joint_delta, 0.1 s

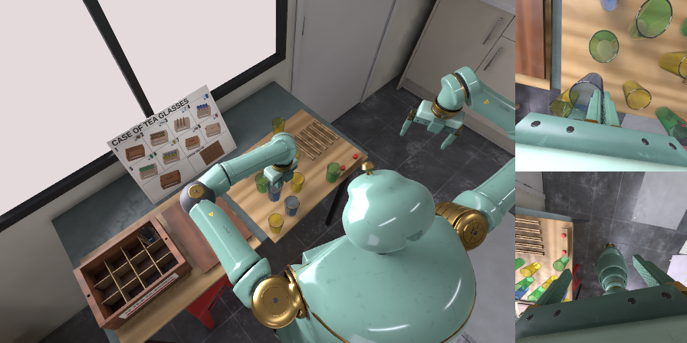R joints 141 78 -99 122 -123 146 -142, 341 -361 316, 1 0 -100, -74 -67 -1, 110. L joints 104 22 -96 102 129 -107 133, 450 68 139, -2 6 -100, 32 -94 -6, 4. Torso joints 304. Base. Camera -18 280 1066, 50 -15 -85, -35 -93 -5

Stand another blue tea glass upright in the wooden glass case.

R498500500501501497503500 L557525514510580458505496 T501
